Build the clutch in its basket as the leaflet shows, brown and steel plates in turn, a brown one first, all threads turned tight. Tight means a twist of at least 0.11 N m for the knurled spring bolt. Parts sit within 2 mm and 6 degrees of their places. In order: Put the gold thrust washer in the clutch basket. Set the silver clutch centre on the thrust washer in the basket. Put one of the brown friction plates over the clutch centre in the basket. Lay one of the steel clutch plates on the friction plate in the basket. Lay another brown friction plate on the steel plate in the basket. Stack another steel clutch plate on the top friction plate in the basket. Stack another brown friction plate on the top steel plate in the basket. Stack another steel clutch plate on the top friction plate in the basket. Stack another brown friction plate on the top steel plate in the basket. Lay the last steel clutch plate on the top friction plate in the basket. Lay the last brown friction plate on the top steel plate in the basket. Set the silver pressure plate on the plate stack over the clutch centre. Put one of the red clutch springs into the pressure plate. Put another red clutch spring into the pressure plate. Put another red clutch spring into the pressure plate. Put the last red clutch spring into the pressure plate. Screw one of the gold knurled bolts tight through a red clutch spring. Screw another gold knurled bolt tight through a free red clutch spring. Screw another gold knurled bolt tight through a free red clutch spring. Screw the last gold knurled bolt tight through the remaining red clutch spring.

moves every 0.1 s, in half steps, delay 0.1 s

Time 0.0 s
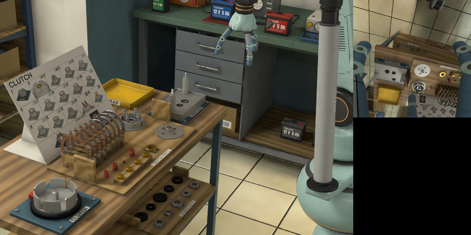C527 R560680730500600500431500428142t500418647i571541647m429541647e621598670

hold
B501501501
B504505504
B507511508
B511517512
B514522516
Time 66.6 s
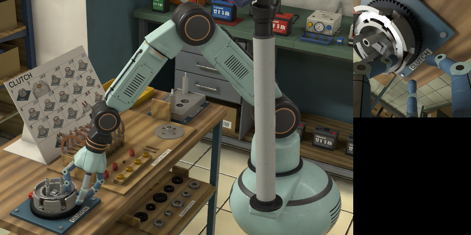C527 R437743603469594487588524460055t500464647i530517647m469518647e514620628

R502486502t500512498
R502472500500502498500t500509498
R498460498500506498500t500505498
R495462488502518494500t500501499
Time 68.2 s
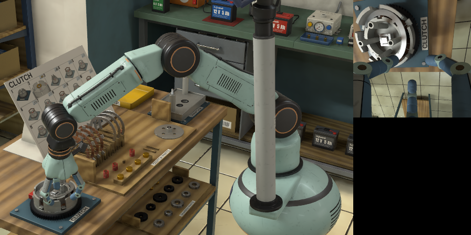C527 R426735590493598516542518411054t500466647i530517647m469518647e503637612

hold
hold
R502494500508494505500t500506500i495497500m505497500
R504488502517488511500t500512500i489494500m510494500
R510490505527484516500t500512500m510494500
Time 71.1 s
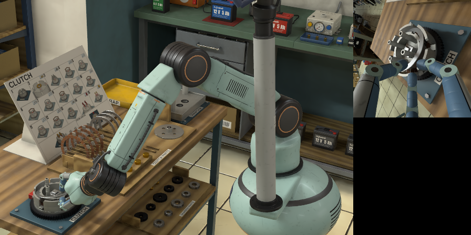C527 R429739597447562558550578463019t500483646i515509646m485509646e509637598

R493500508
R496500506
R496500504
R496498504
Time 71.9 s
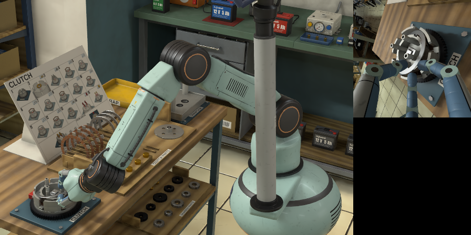C527 R428738598446559560545581462019t500482646i515510646m485509646e509637599

R494502506518506529500i502496501
R494504506516504531500
R492506505518502527500
R489506507519500519500i501499501
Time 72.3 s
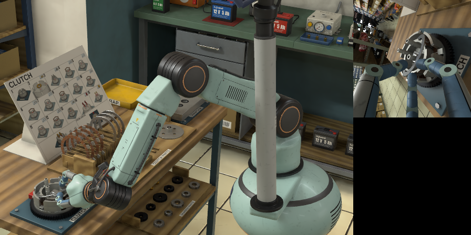C527 R428737599438539568526592471019t500482646i516507646m485509646e507645593

R489506509513500513500
Ri501501502m499501501
Ri500502502
Ri500503502
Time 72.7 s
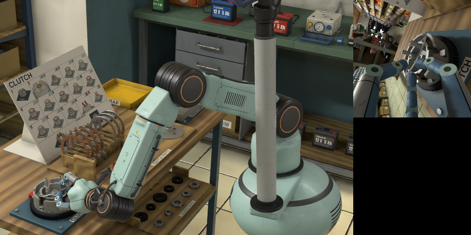C527 R428737599436532570521595477018t500482646i516506646m485508646e506648591

Ri500504502
hold
Ri501505502
R494502506m499501502
R498500502498498498500i500506503m498501502
R500502500496498496500
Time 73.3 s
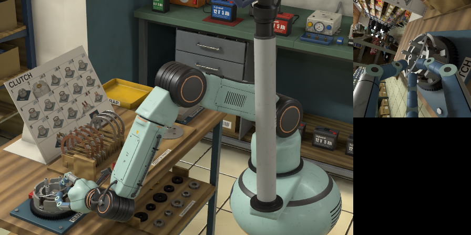C527 R428737598436532570522595476019t500482646i516508647m485510647e506647591

R500502498492500493500m498500501
R500502498489500491500i501504501
R500504498487502489500i501502500m501500499
R500504494485504487500i500499499
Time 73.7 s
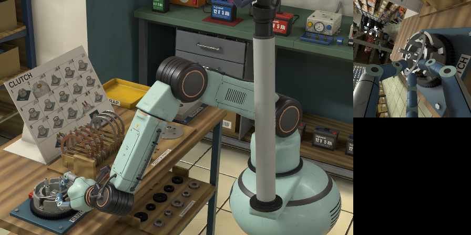C527 R428738598439541568528591469022t500482646i516512648m484510648e507644593

R501502490483508485500i500497498m501499499
R499502492485510487500
R496502496489508489500
R498500498492504493500i500499500
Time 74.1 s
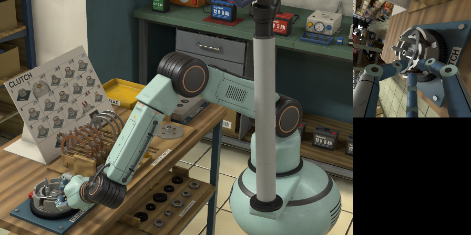C527 R428739596447554566533584458020t500482646i516509646m484509647e507642594

R500500500
hold
hold
R498500504502496502500
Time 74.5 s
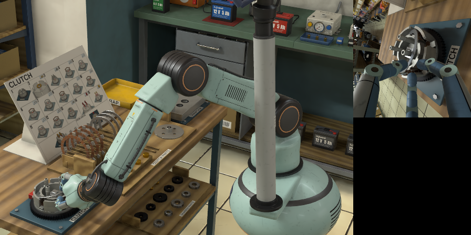C527 R428739596448555565534583457019t500482646i516509647m484509647e508642595

R495502510506494504500
R493502512508496507500
R493502510510498507500
R494500506511500509500
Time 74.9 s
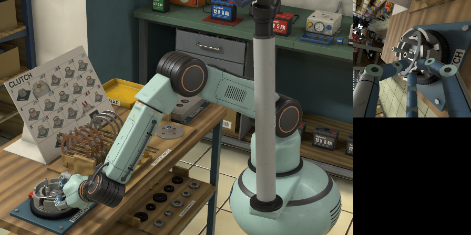C527 R427739598444550566532587462019t500482646i515509647m484509647e507643595

R496500504511500511500
R496498504509500509500
R498500506508500507500
R498500504
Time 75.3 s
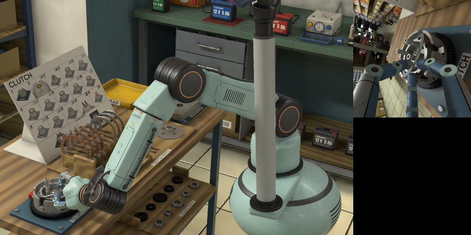C527 R426739599441541570526591468019t500482646i516509647m485509647e506647593

hold
hold
hold
Rt500502499i497499499m503498499
R500502500t500505498i493496497m507496497
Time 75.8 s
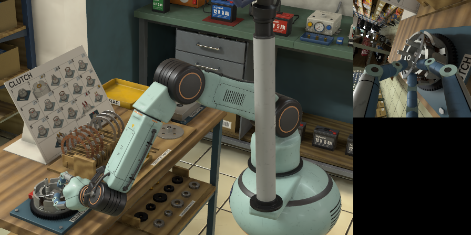C527 R426739599441541570526591469018t500483646i515508646m485509647e506647593

Rt500508497i490494495m510494495
R502502498t500507497i491495495m509495495
Rt500505498m506496497
R500502500
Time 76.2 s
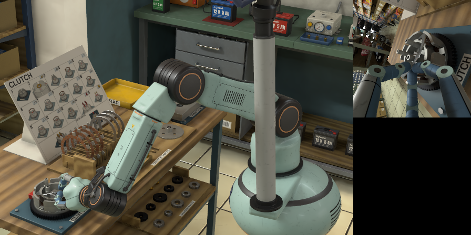C527 R426739599441541570526591469002t500489644i507504642m493504643e506647593

Ri496498499
R500500500m504497498
Rt500504498i496497498
Ri496497498
Rt500503499i497498498m503498498
R500498500t500501500i499499500m501499500
Rt500499500i501501500m499501500
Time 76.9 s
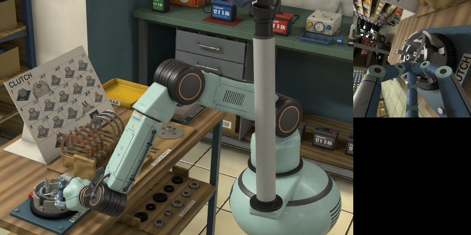C527 R426739599441541570526591469002t500489644i507504643m493504643e506647593

R500498500t500499500m499501500
R500498500
hold
hold
hold
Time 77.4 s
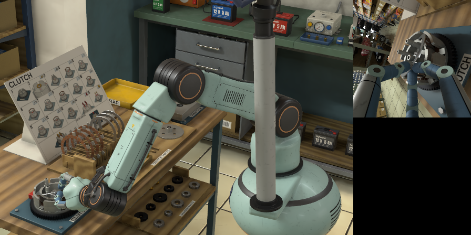C527 R426739599441541570526591469004t500488645i508505643m492505643e506647593

Rt500501502i502500503m498500503
hold
Rt500502502i500500503m500500503
Rt500504500i497499501m503498501
Rt500505500i496498500m504498500
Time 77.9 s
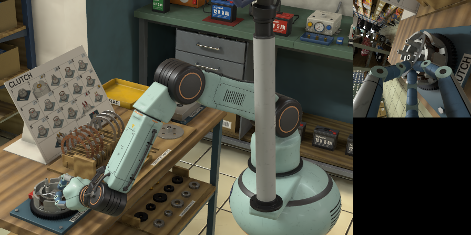C527 R426739599441541570526591469005t500489647i509506647m491506647e506647593

Rt500501500i499499500m505497500
Rt500503498i497497498m504497498
Rt500506496i493495495m507494495
Rt500510495i489493493m510493492
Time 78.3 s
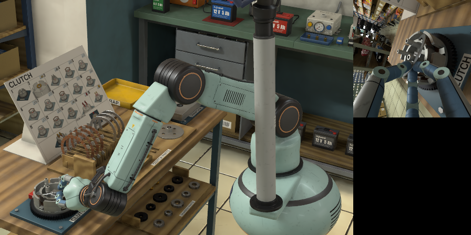C527 R426739599441541570526591469001t500491647i507505646m494504647e506647593

hold
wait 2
R500496500506500504500
R500494498511500509500
R502492498515500511500
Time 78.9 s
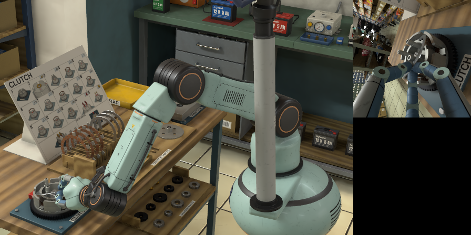C527 R426738599440537571524593471000t500491647i506505646m494505646e505648592

R502490498515500513500
R502484498517502515500
R502482498517502515500t500509495i490493494m510493494
R502480498515500513500
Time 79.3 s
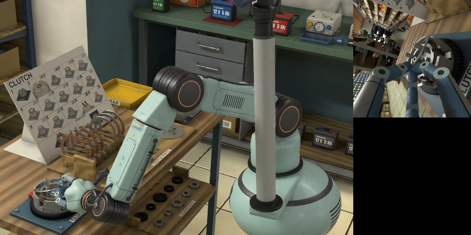C527 R426735599438523575515597482000t500491647i506505646m494504646e505653589

R502482498511500509500
R502490498
R500496500502500502500
hold
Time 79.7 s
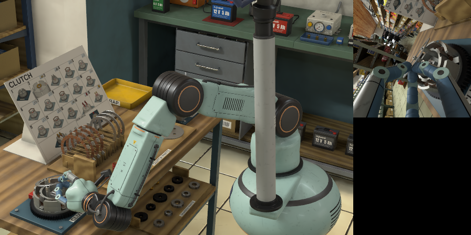C527 R426732599437515576509599489000t500491647i506505646m494504646e505654588

hold
hold
hold
R498508498504504498500
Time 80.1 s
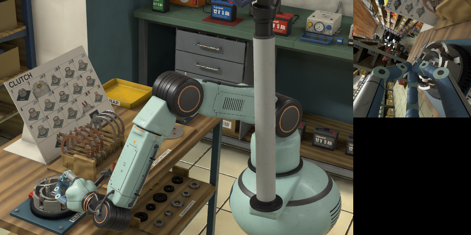C527 R426732599437514576509599489000t500491647i506505646m494504646e505654588

R496518498506506498500
R496526498504504498500
R498528498502502498500
R500524498
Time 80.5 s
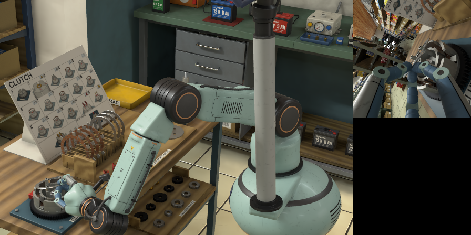C527 R426736599439513578510599492000t500491647i506505646m494504646e503660587

R500518498
R500510498
hold
hold
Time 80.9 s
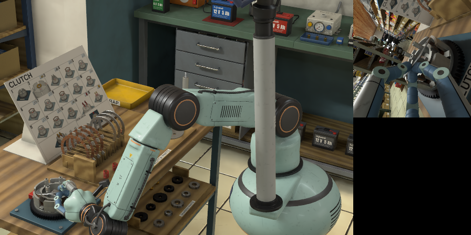C527 R426739598440513579510599492000t500491647i506504646m494504646e503662586

hold
Rt500506497i494496496m506496496
Rt500499499i501500499m498500499
Rt500495499i506503500m493503500
Rt500495500i507503501
